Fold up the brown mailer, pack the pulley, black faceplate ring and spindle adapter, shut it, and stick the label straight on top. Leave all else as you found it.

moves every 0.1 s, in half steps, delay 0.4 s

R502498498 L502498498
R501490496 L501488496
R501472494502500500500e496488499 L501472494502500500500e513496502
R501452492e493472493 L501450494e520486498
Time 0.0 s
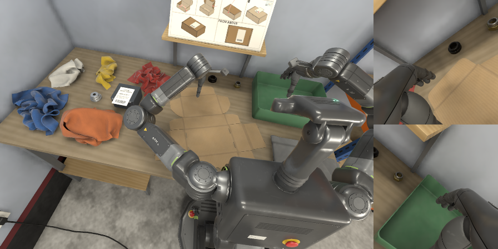C557 R619628392500600500511500599096t515488623i521606624m504606625r487607622l472604602e682608332 L524649406500600500490500401096t515512623i521394624m504394625r488393622l472396602e463639345

R499438492e490456490 L501438494e524472496
R499438494e488452490 L499436496e526466497
R500446500500500500500e488456490 L500448500e522468496
R502456502e492460489 L500456502e519470493
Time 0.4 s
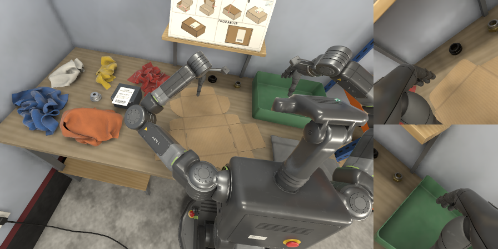C557 R619624391500600500511500599096t515488623i521606624m504606625r487607622l472604602e682607332 L524645405500600500489500401096t515512623i521394624m504394625r488393622l472396602e464639345

R502460502e492460489 L502460502e519470493
R500462502500500500500e492460489 L502462500e519472493
R500474502e494466491 L502474500e517480491
R502494502498500500500 L500494502498500500500e515498495
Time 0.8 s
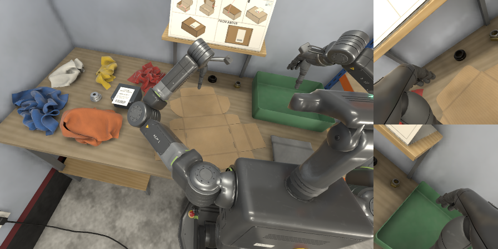C557 R619613390500600501510499599096t515488623i521606624m504606625r487607622l472604602e680597330 L524634405500600501489501401096t515512623i521394624m504394625r488393622l472396602e468632344

R502502502 Le510506500
hold
hold
hold
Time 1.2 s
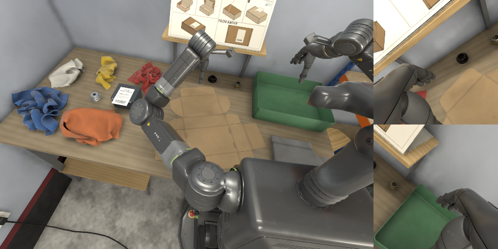C557 R619606391500600500510500599096t515488623i521606624m504606625r487607622l472604602e678589327 L524627405500600500490500401096t515512623i521394624m504394625r488393622l472396602e472627343

L504500497
L521530515502496500500
L541566535502490500500
L551590548500488502500
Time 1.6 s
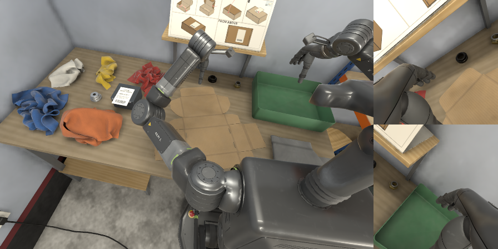C557 R619608392500600499510501599096t515488623i521606624m504606625r487607622l472604602e678589327 L524629406500600499489499401096t515512623i521394624m504394625r488393622l472396602e473628343

L554592549500488502500
L554590549502488500500
L552590550502488500500
L544588553502488500500
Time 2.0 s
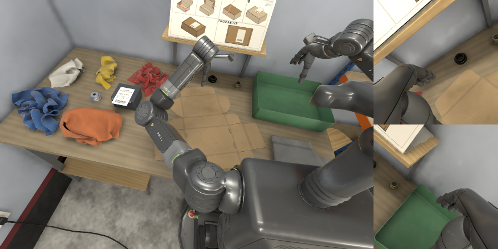C557 R619607392500600500510500599096t515488623i521606624m504606625r487607622l472604602e678589327 L529637410500600500494500400096t515512623i521394624m504394625r488393622l472396602e475631344

L537590558502490500500
L521584569
L507574574502496500500
L497546551
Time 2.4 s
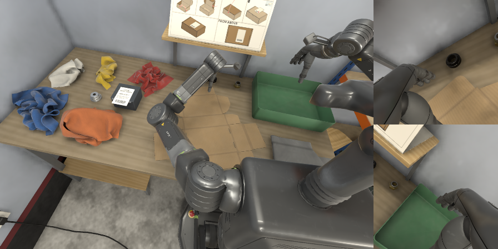C557 R619607392500600500510500599096t515488623i521606624m504606625r487607622l472604602e678589327 L539656421500600500502500400096t515512623i521394624m504394625r488393622l472396602e485638347

hold
hold
hold
hold
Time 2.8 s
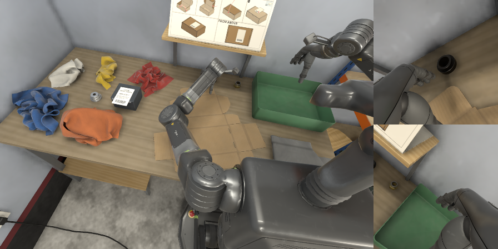C557 R619607392500600500510500599096t515488623i521606624m504606625r487607622l472604602e678589327 L543672435500600500506500400096t515512623i521394624m504394625r488393622l472396602e496643349

hold
hold
L500494498
hold
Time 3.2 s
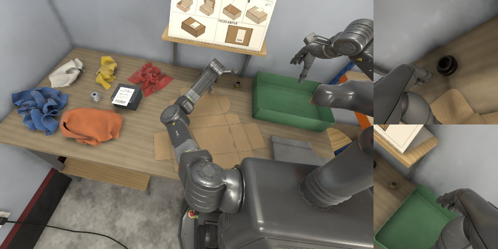C557 R619607391500600500510500599096t515488623i521606624m504606625r487607622l472604602e678589327 L543673436500600500506500400096t515512623i521394624m504394625r488393622l472396602e497643349

hold
hold
hold
R497498496500500502500
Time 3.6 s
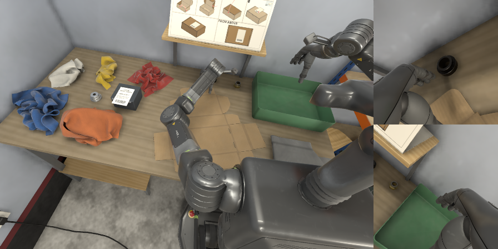C557 R619607392500600500510501599096t515488623i521606624m504606625r487607622l472604602e678589327 L543673436500600500506500400096t515512623i521394624m504394625r488393622l472396602e497643349

R489504496499500504500
R476510492496500511500
R463520488491500518500e495510507
R452526484486500525500e495510507
R441530478483500529500e495510507
R428534472478502536500e494514509
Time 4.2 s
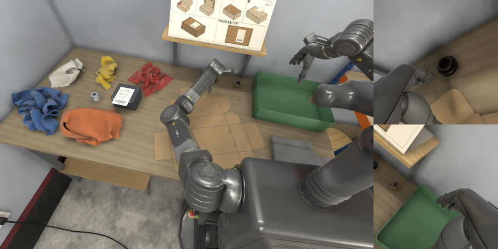C557 R618608391498600499510501599096t515488623i521606624m504606625r487607622l472604602e678589327 L543673436500600501506501400096t515512623i521394624m504394625r488393622l472396602e497643349

R418536464473504541500e492518512
R409532455468506546500e490524514
R403532446459510552500e492530514
R398524439451514556500e490528514
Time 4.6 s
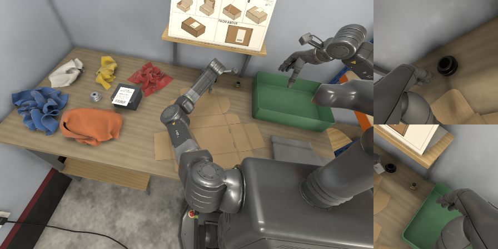C557 R607614388480597489509513599096t515488623i521606624m504606625r487607622l472604602e677591329 L543673436500600500506500400096t515512623i521394624m504394625r488393622l472396602e497642349

R399516433441518555500e488530514
R396508429431522557500e488534514
R398496429421528557500e486536515
R404486430410532553500e486540515
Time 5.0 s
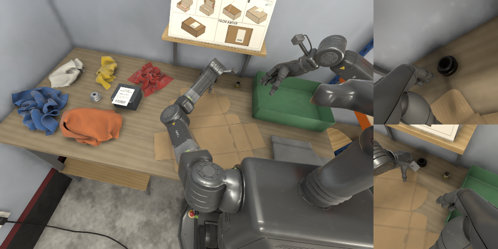C557 R590619379454584471507535593096t515488623i521606624m504606625r487607622l472604602e676595331 L543673436500600500506500400096t515512623i521394624m504394625r488393622l472396602e497643349

R411476435399534549500e488542512
R419468445388536544500e484544513
R428464460379536540500e486544511
R439464478372536533500e484542511
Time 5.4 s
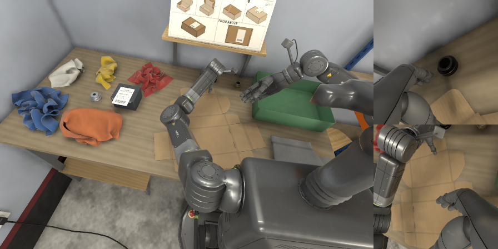C557 R566619363420534451496579561096t515488623i521606624m504606625r487607622l472604602e673601334 L542673436500600500506500400096t515512623i521394624m504394625r488393622l472396602e497643349

R447466497365538528500e485540509
R456470516361538521500e487532506
R463482533361540517500e487524506
R472492550364540514500e489518506
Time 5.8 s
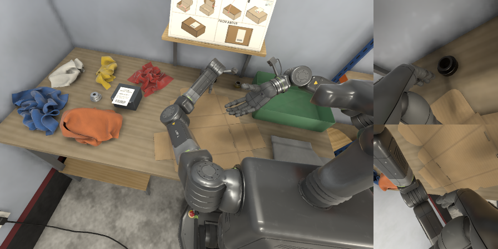C557 R551612355408482465480598502096t515488623i521606624m504606625r487607622l472604602e670609336 L542673436500600501506501400096t515512623i521394624m504394625r488393622l472396602e497642349

R482502560373542515500e491514504
R494504568387542514500e491510504
R502510569404544511500e491510504
R508516566418544507500e491510504
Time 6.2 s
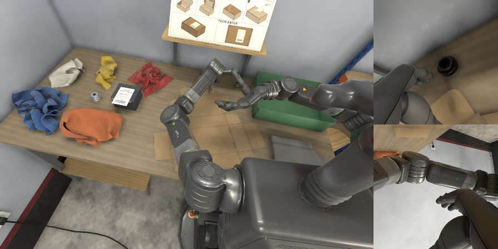C557 R542606360411460523457558431096t515488623i521606624m504606625r487607622l472604602e668615338 L543673436500600501506501400096t515512623i521394624m504394625r488393622l472396602e497643349

R514524556429542501500e491508504
R518540542434538494500e491510504
R519554527437534487500e491512504
R518564507436528481500e489510504
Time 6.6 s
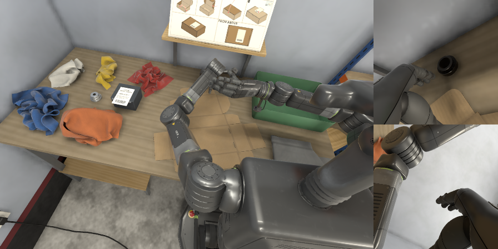C557 R540609377430497572429486431096t515488623i521606624m504606625r487607622l472604602e666617339 L542673436500600500506500400096t515512623i521394624m504394625r488393622l472396602e497643349

R516576487437520475500e487510504
R515580469438514472500e483512505
R514580455442510470500e481512507
R512574445445506467500e477514508
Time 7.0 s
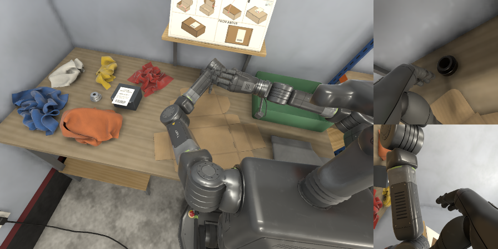C557 R543618385449531580415466459096t515488623i521606624m504606625r487607622l472604602e664619339 L542673436500600500506500400096t515512623i521394624m504394625r488393622l472396602e497643349

R511568437450500468500e475514509
R513558437454498470500e475514507
R513550437459496473500e477514506
R513540439465494474500e477514506
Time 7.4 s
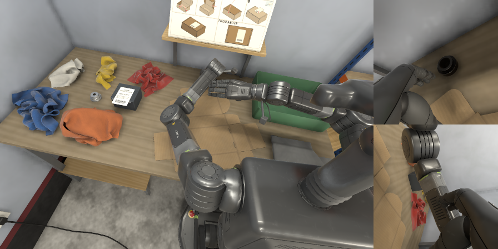C557 R547637378469574560405472485096t515488623i521606624m504606625r487607622l472604602e661621340 L542673436500600500506500400096t515512623i521394624m504394625r488393622l472396602e497642349

R512532443469494477500e479514506
R514524451474494478500e480512504
R513518457478494482500e482510503
R510512466485494486500e486506502
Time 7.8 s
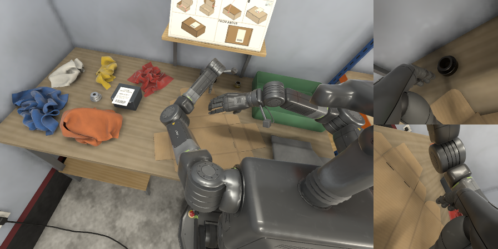C557 R550650365485593533401489489096t515488623i521606624m504606625r487607622l472604602e656624342 L542673436500600501506501400096t515512623i521394624m504394625r488393622l472396602e497643349

R508510474488496490500e490506502
R505504483e494504501
hold
hold
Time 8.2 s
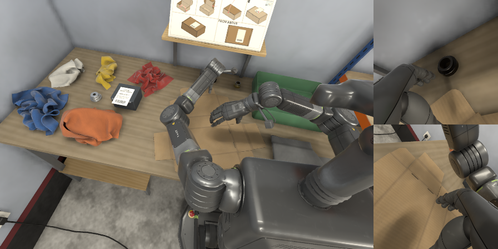C557 R553655355498599517401500485096t515488623i521606624m504606625r487607622l472604602e652626343 L542673436500600501506501400096t515512623i521394624m504394625r488393622l472396602e497642349

R502496498500500500500
hold
R502498498
hold
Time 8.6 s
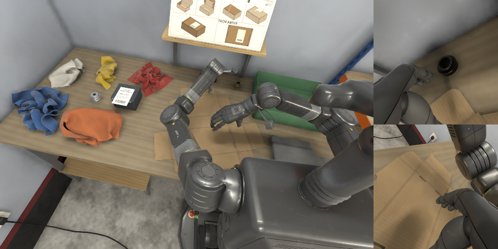C557 R554656352501599513401503484096t515488623i521606624m504606625r487607622l472604602e651627343 L542673436500600500506500400096t515512623i521394624m504394625r488393622l472396602e497643349

hold
hold
R503496495
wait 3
R500526498t500503501i500497501m500497500r500497500l500498501
R500554498t500508501i500492501m500491500r500491500l500494503
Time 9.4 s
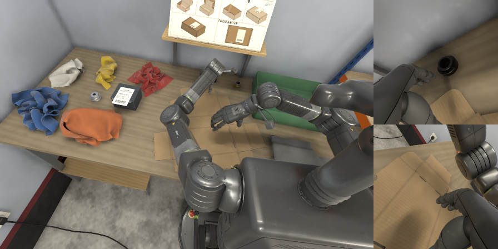C557 R554656352501599513401503484096t515488623i521606624m504606625r487607622l472604602e651627343 L542673436500600500506500400096t515512623i521394624m504394625r488393622l472396602e497643349

R501572496t500512501i500489501m500488500r500488500l500492504
R501568496t500511500i500488500m500488500r500488500
R499558496500500500500t500511500i500489500m500488500r500488500l500496502
R500544498t500504500i500498500m500498500r500494500l501494503
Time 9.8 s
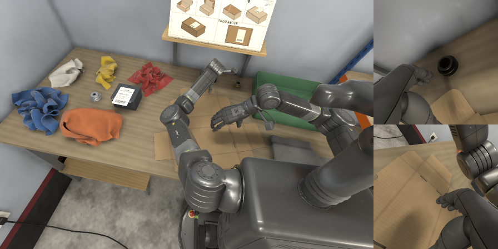C557 R554659352501599513401503484096t515489623i521604625m504605625r488605622l472603603e651628343 L542673436500600501506501400096t515512623i521394624m504394625r488393622l472396602e497643349

R502530498t500515500i500493500m500495500r500495500l501492503
R502520498t500504500i500497500m500496500
R502516498t500510500i500495500m500496500
R502516498t500497500i500499500m500498500r500499500
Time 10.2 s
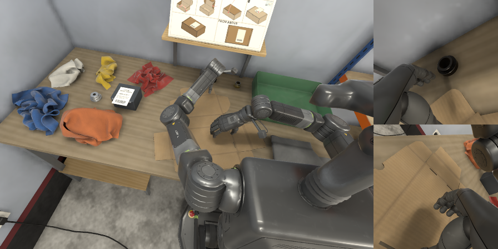C557 R554672352502599512401503484071t515503624i521589625m504590625r488590622l472596607e652636340 L542673436500600500506500400096t515512623i521394624m504394625r488393622l472396602e497643349

R502516498
R502516500
R502516500
R502518500i500501500
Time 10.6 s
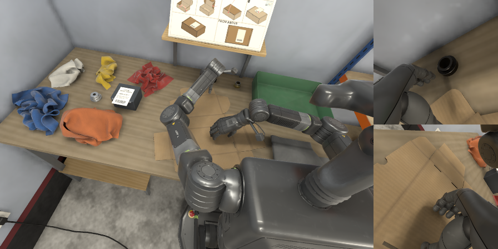C557 R554677351501599512401503484059t515512624i521585626m504586625r488587622l473588609e652639339 L542673436500600501506500400096t515512623i521394624m504394625r488393622l472396602e497643349

R502518500i500502500
R504518499
Ri501503501
Ri501504501
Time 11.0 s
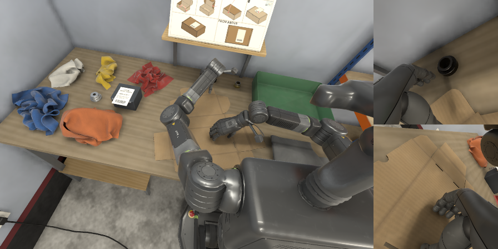C557 R554679351500599512401502484061t515509624i521584625m504586625r488586622l473588609e652640338 L542672436500600501506501400096t515512623i521394624m504394625r488393622l472396602e497643349

hold
Ri501504501 Lt505497501i500497499m500499500
R502518500501500492500 Lt534476502i501487494m500492499r500497499
Ri501505501 Lt557446489i503478488m500478495r499488496l498496497
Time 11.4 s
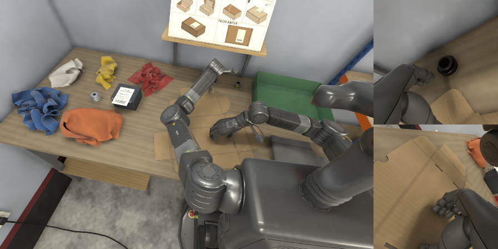C557 R554679351499599512401501484062t515508624i521584625m504586625r488586622l473588609e653641338 L543673436500600500506500400096t515512623i521394624m504394625r488393622l472396602e497643349

Lt554419469i505468477m500465486r497475488l494493495
Lt517411453i505474479m500468483r496472484l491487489
Ri501506500 Lt486432460m500479486r496480486l490484486
Ri501507500 Li501494494m500489491r498489491l493488489
Lt487486491i500499499m501496496r499496496
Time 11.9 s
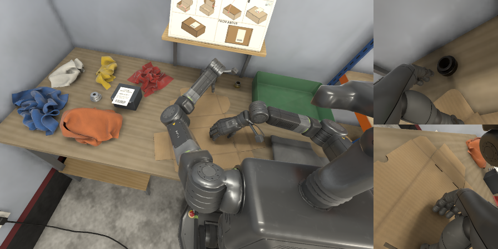C557 R554679351499599512401501484061t515508624i521583625m504586625r488586622l473588609e653641338 L543673436500600501506501400093t547492624i522384620m504385624r487389620l472395602e497643350

Ri500507500 Lt496497499i499516510m501508505r500502501l499499498
Ri500508500 Lt502503503i497541513m501533514r502520511l501509506
Lt503504504i497552505m500550509r503543511l505528511
Lt504505503i498540495m500549499r503551501l506542505
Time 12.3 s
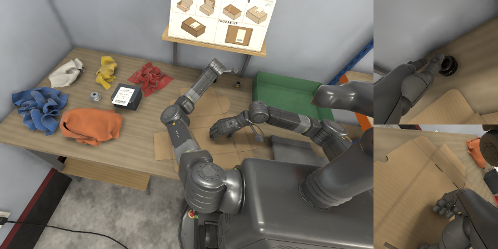C557 R554679352499599512401501484062t515508624i521584625m504586625r488586622l473588609e653641338 L543673436500600501506501400031t563401577i527360601m504352607r483361604l462381591e497643350

Lt505503501m500531495r502541492l506540496
Ri501508500 Li500506497m500514497
Lt502501500i500504497m500508498
Ri501509501 Lt500501501l500503498
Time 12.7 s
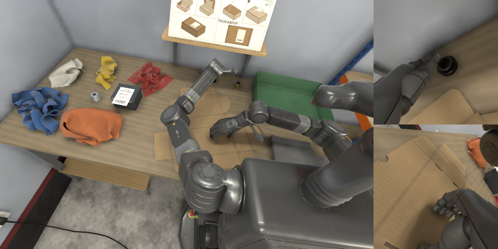C557 R554679351499599512401501484062t515508624i521584625m504586625r488586622l473588609e653641338 L543673436500600501506501400000t560400578i524398614m505381619r485380614l463391596e497643350

L498506500
R502518498 L498520500
L498534500
Ri501510499 L500538500
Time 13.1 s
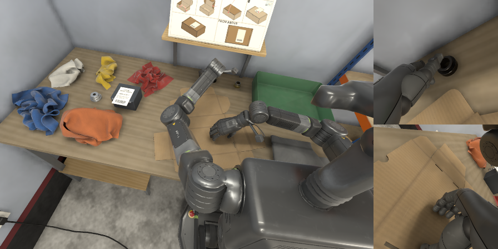C557 R554679351499599512401501483062t515508624i521584625m504586625r488586622l473588609e653641338 L543673436500600501506501400000t565403579i523417607m505412614r487421606l468430592e497643350

L500538498e499508496
L500536498500502500500
L497526496
R500518498 L500514490
